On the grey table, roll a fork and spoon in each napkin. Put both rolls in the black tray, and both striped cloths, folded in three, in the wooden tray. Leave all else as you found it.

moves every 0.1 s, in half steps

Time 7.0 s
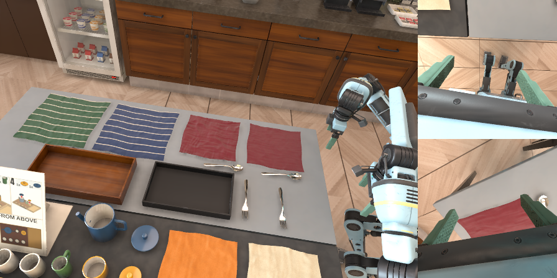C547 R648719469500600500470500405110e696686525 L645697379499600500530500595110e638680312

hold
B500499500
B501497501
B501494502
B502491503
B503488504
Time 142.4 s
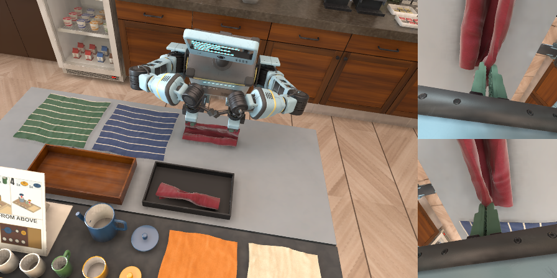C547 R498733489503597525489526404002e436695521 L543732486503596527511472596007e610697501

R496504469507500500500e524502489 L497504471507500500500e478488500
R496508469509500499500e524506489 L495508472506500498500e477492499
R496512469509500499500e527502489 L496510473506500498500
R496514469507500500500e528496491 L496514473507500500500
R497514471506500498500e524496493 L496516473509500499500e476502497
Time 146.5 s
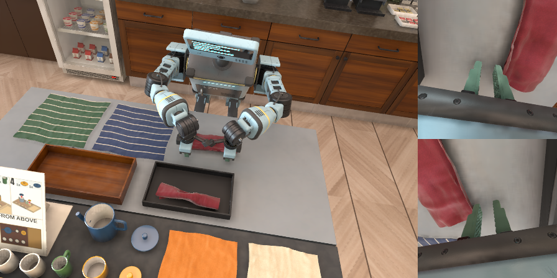C547 R495749458502598519490519402021e454699515 L539747457502598521511479597022e594700498

R496500481486500500504 L496498481485500503504e507486503
R490488482487500502500 L496488481485500503500
R483474485488500501505 L496478481487500502505
R476462490488500501500 L493466483487500502500
R469456494488500501500 L489462488487500502505
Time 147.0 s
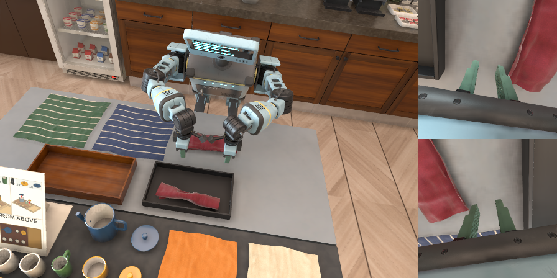C547 R490742454501600507490507401030e451696516 L538741452500600507511493599035e594696499

R468462503493500500500 L489468498490500500500
R465470509496500501500 L488478508496500501504
R464476518 L485482517497500499500
R463476523497500499500 L484482523497500499505
R462480529497500499500 L481482530
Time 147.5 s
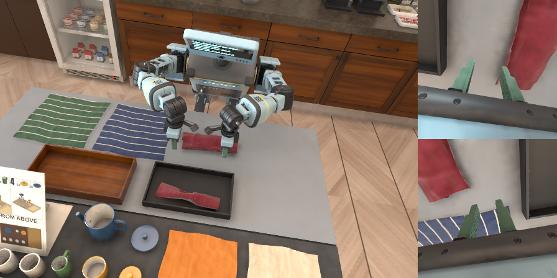C547 R480735459501600502490503401030e440691521 L534735455500600503511497599044e594692501

R460480530497500502503e452482528 L479484534497500502504e507480507
R463482530e455484530 L479490534
R464484532497500499500e456488528 L480492535497500499505
R465488531 L478496535
R469486529 L478498535498500501504
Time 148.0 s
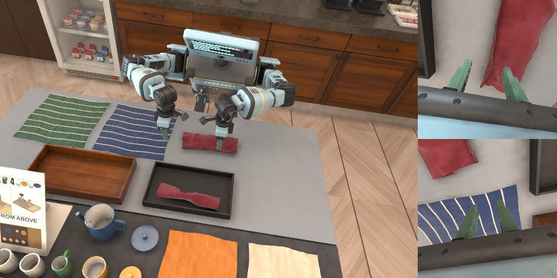C547 R470730467500600500490500401033e427687529 L528733465500600500511500599057e595688502

R471488529 L479500536
R473490531 L480502538500500500503
R472490534 L476504543
R474490532 L474506544500500500504e493490505
R478494532 L478506542
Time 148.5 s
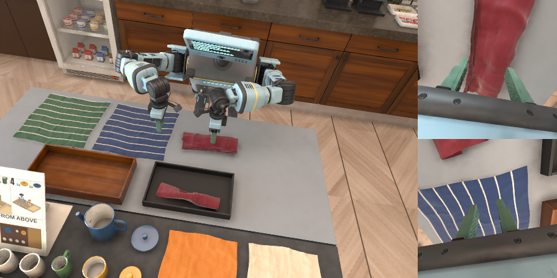C547 R463727476500600500490500401033e418687536 L522734476500600499511501599064e595686503

R481496530 L482508537
R487496521 L485506527
R493498512 L491504518
R496500505
L498502501
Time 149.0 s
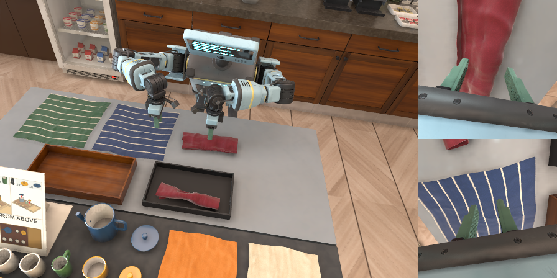C547 R460727480500600500490500401033e414687540 L519735482500600499511501599064e594686503

hold
L500500500
hold
L501504502
L501508502502500499503
L501516502
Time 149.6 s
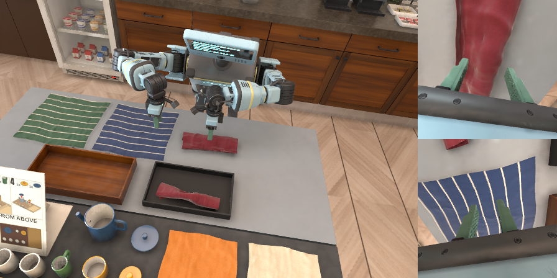C547 R460727480500600500490500401033e414687540 L519736482500600500511500599068e593686503

L499522503500500500503
L501526504
L501528504500500500500
L501530502e501506497
L501530502
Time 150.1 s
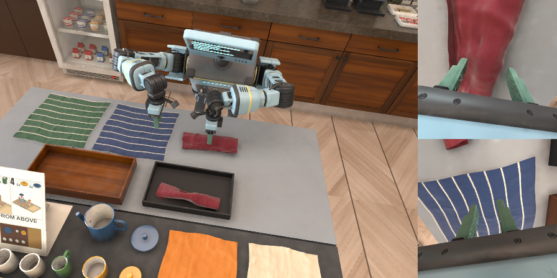C547 R460727480500600500490500401033e414687540 L519744483500600500511500599068e594689502

L498526501
R500500500 L500524500
L500518500
L500512500
hold
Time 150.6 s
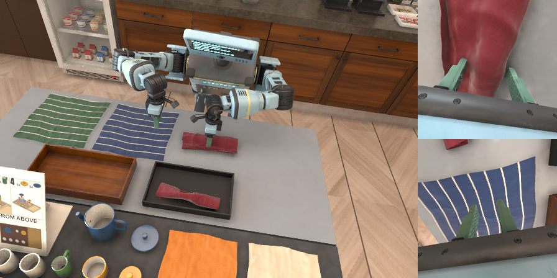C547 R460727480500600500490500401033e414687540 L519749483500600500511500599068e594692501

hold
hold
L501500502500500500493
hold
L500500500500500500493
hold
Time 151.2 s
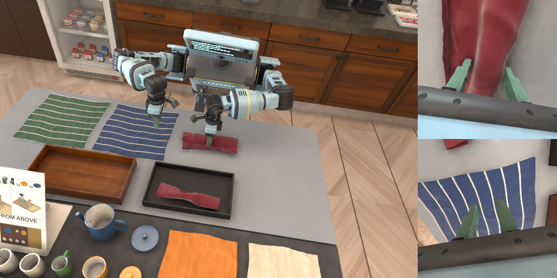C547 R460727480500600500490500401033e414687540 L519749483500600500511500599054e594692501

L500500500500500500493
hold
L500500500500500500497
hold
hold
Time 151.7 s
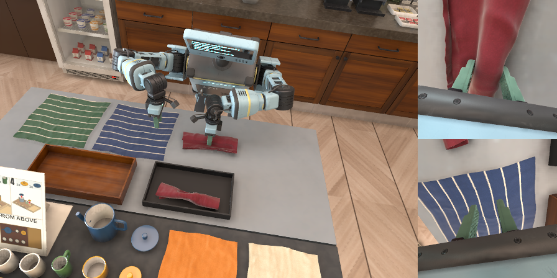C547 R460727480500600500490500401033e414687540 L519749483500600500511500599044e594692501

L500500500500500500493
hold
L500500500500500500497
hold
L500500500500500500493
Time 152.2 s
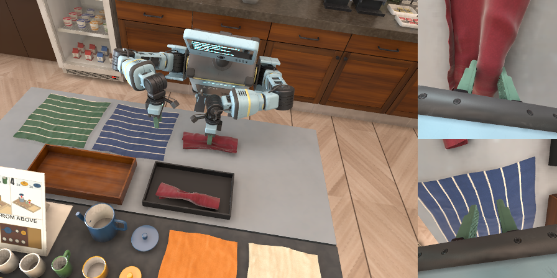C547 R460727480500600500490500401033e414687540 L519749483500600500511500599034e594692501

hold
hold
hold
hold
hold
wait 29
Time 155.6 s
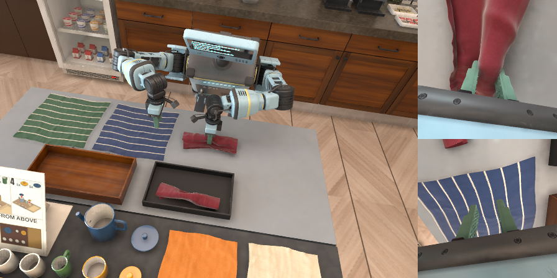C547 R460727480500600500490500401033e414687540 L519749483500600500511500599027e594692501

hold
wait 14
L500500500500500500493
hold
L500500500500500500493
hold
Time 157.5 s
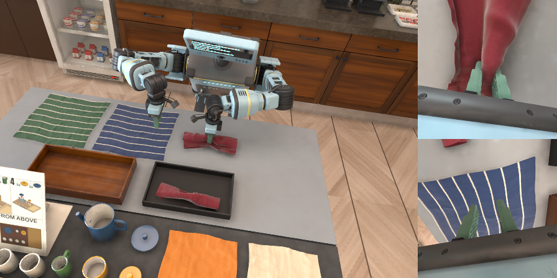C547 R460727480500600500490500401033e414687540 L519749483500600500511500599017e594692501

hold
hold
L500500500500500500493
hold
L500500500500500500495
hold
L500500500500500500495
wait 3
